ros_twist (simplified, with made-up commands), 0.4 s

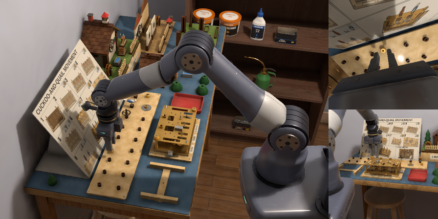R 601 -151 50, -1 0 -100, -24 -97 1, 24. Camera 461 956 1160, -3 -76 -65, -100 3 0

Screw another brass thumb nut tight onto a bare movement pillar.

twist: {linear: {x: 0.002, y: 0.000, z: -0.029}, angular: {x: 0.00, y: 0.00, z: 0.00}}
gripper: {position: 0.024}
